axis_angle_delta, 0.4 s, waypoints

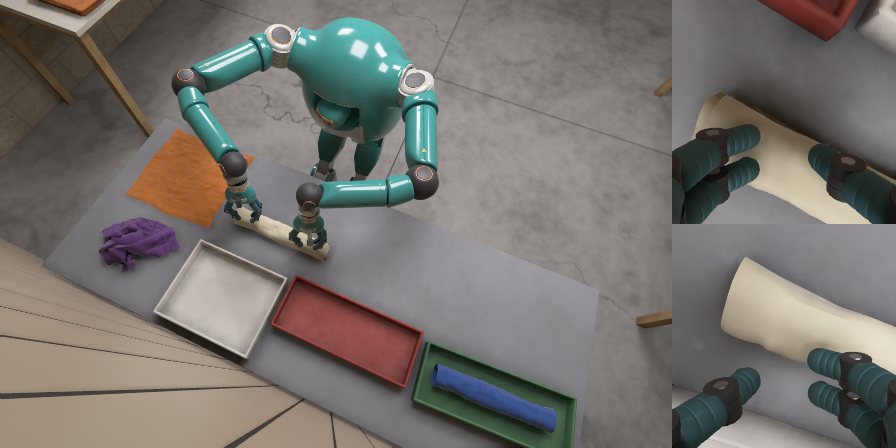R 583 -131 77, 20 3 -98, -44 89 -6, 29, tips 0 -24 146, 12 23 147, -12 23 147. L 584 96 75, 20 3 -98, 43 -90 7, 30, tips 0 24 146, 12 -23 147, -12 -23 147. Base. Camera 929 320 1116, -39 -15 -91, -40 91 2

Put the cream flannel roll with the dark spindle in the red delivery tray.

right position: -0.4 0.2 0.1; rotation: -0.16 0.09 0.98 14.6; gripper: 3.8; thumb: 0.0 -0.4 0.0; index: 0.0 0.4 0.0; middle: 0.0 0.5 0.0
left position: -0.3 0.3 0.1; rotation: -0.17 0.08 0.98 14.8; gripper: 4.0; thumb: 0.0 0.6 0.0; index: 0.0 -0.6 0.0; middle: 0.0 -0.6 0.0
